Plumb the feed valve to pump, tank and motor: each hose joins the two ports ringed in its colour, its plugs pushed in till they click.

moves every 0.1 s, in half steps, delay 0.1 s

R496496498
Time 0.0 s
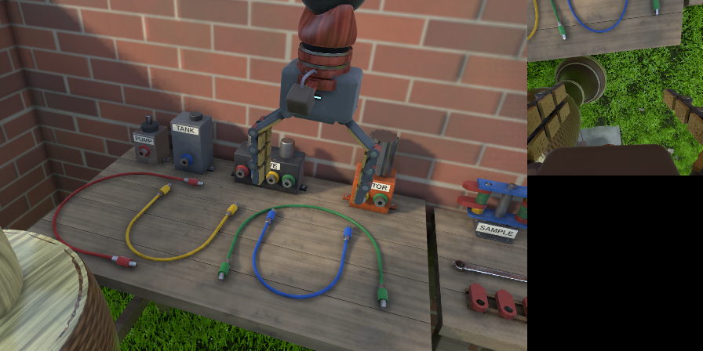C532 R518581372499600500593501463132e433456348

B500497501
B500487503
B501475505
B502464507
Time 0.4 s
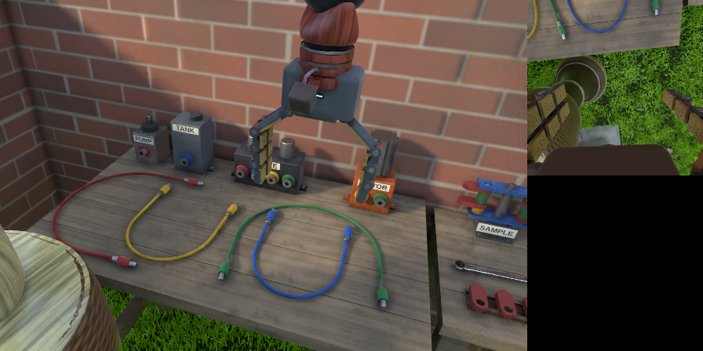C532 R521580372500600500593500463132e437456347

R511502494 B502456509
B502451510
B502450511
B502451510
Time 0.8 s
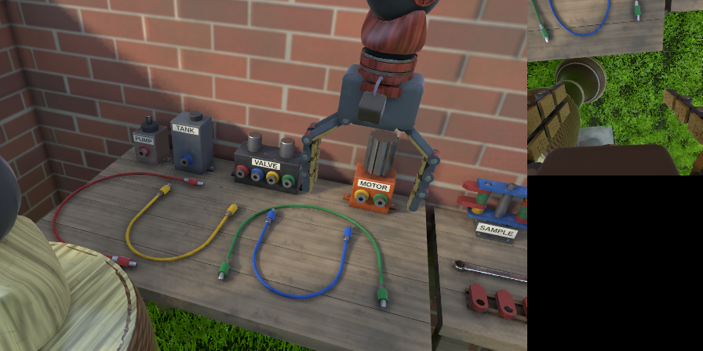C532 R541581368499600500594501466132e456456342

B501457509
B501465507
B501476505
B500488503
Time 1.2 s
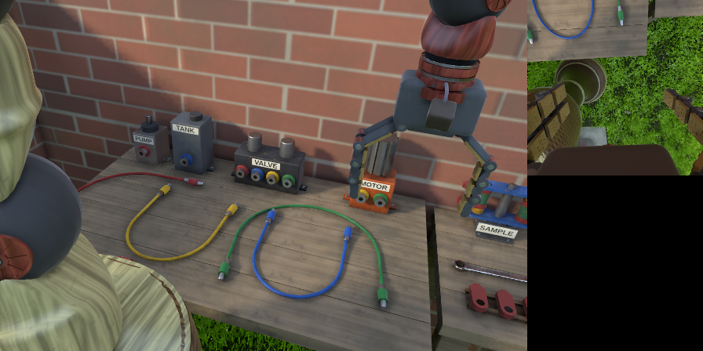C532 R555581366499600500595501468132e469456337

hold
hold
hold
hold
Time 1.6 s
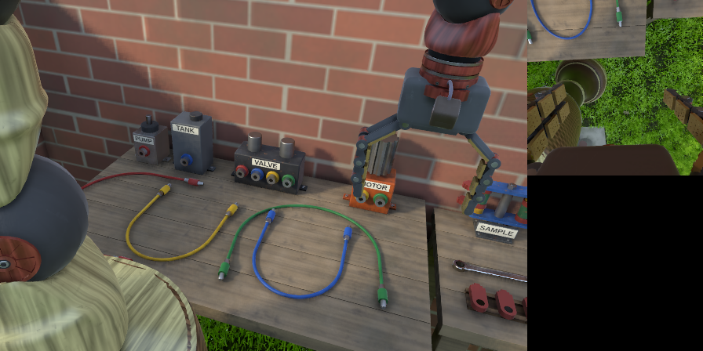C532 R554581367500600500595500469132e470456337

hold
hold
hold
hold
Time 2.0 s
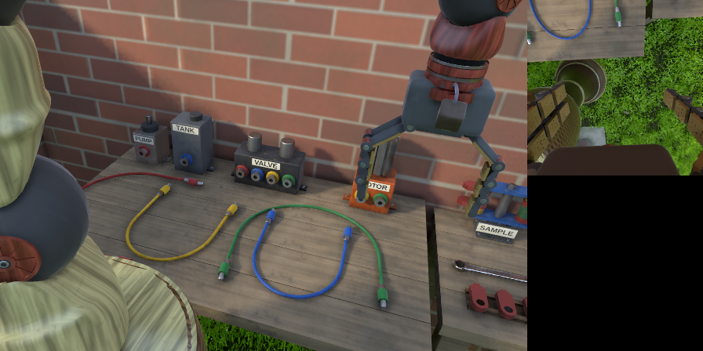C532 R555581366499600500595501468132e471456337

hold
hold
R479506508500508500460
R455514516500516500460
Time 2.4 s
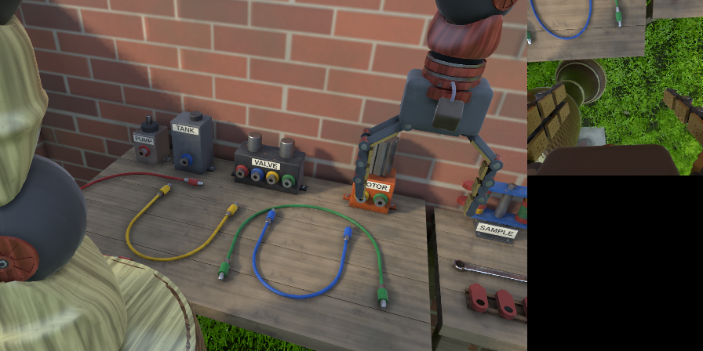C532 R554582367499600500594501466132e470456337

R431520526502522499460
R414526533502528499500
R397534540503534500460
R387540544503538500460
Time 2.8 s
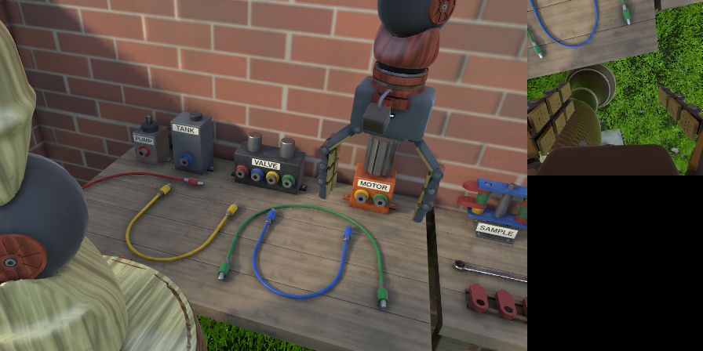C532 R537588374500600500585500448113e461455337

R382540548503540500460
R381540549503542500460
R382540548503542500460
R381542546503540500460
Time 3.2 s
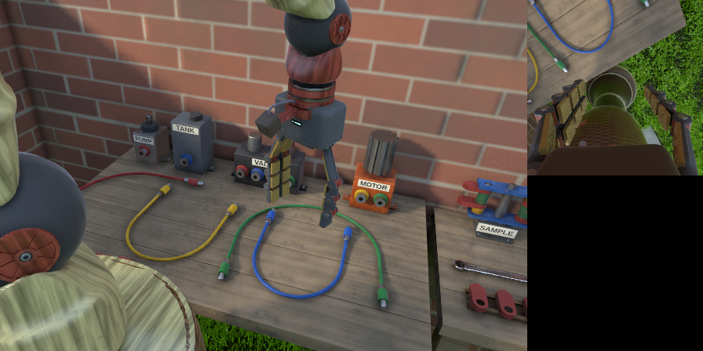C532 R512597385502600500565499424078e453455337

R382542548504540502460
R381542549504542502467
R382542548504542502500
R382542548504540502500
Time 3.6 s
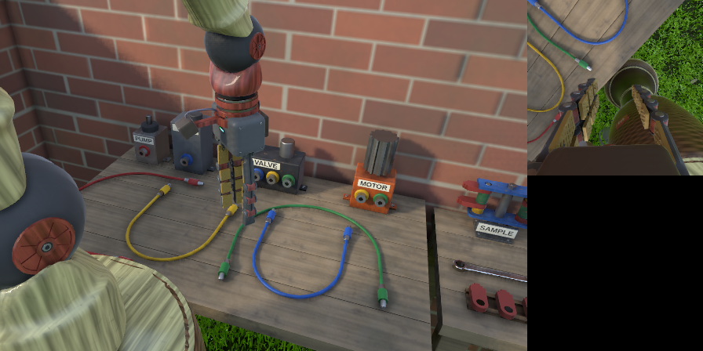C532 R487607396504600500539499408042e449456340

R382542548504540502500
R382542548504542502500
R382542548504542502500
R382542548502542503500
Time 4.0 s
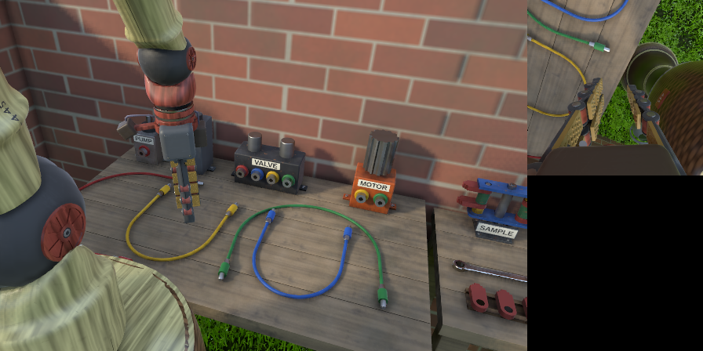C532 R462616406505600500510500400036e447459350

R382544548502540503500
R387550547501540502500
R393562543501538502500
R404570540502534503500
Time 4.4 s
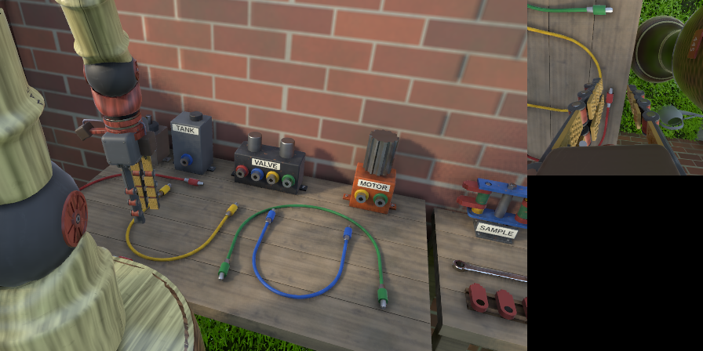C532 R438628417507600498480499402036e438466368

R427576529502526503500
R455576516502518503500
R480564507
R494546502502502503500
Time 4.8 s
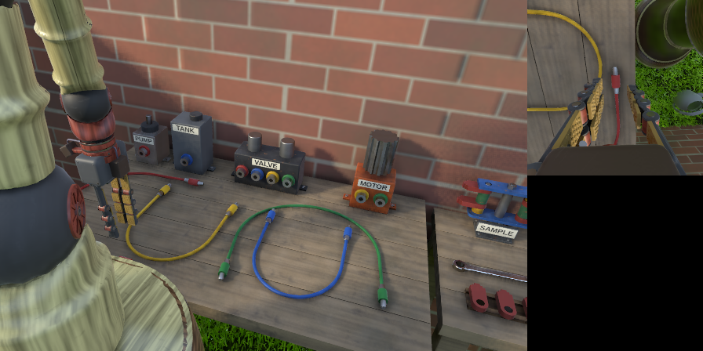C532 R427643421506600498467500406036e431477383

R502524499
hold
R502498499
hold
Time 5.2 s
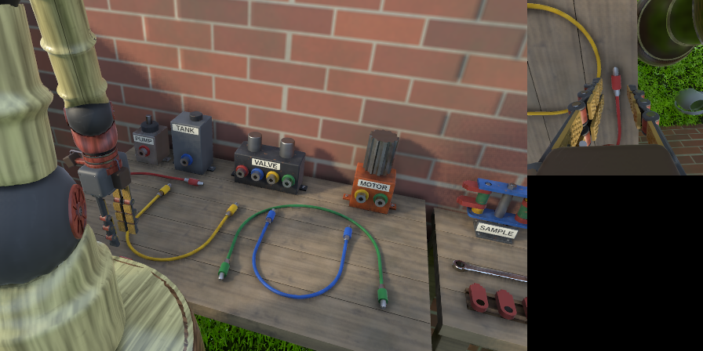C532 R427647421505600498467500406036e431480385

hold
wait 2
R502494496
hold
hold
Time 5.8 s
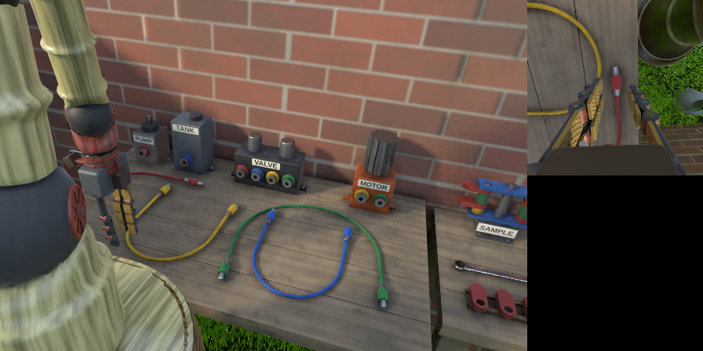C532 R427647421505600498467500406036e431479385

hold
R494518499
R488538501500498500500
R486554500
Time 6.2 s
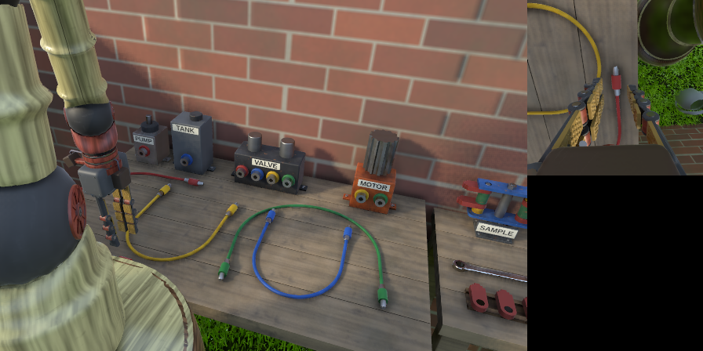C532 R426649421505600498467500406036e429483388

R484556501
R489552498500498500500
R496544498
R501534494
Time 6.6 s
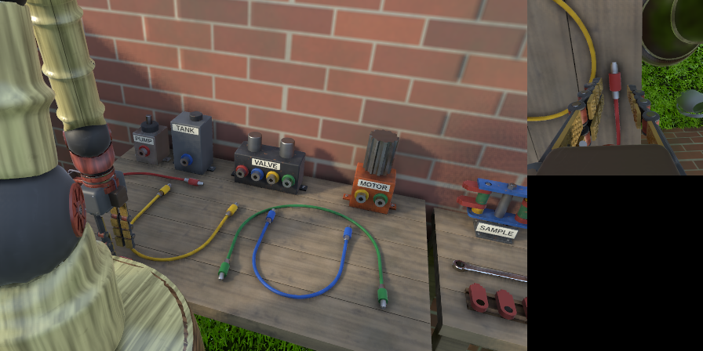C532 R423662422506600497468499405036e426492396

R502522496501500502473
R502510499
R502504499
hold
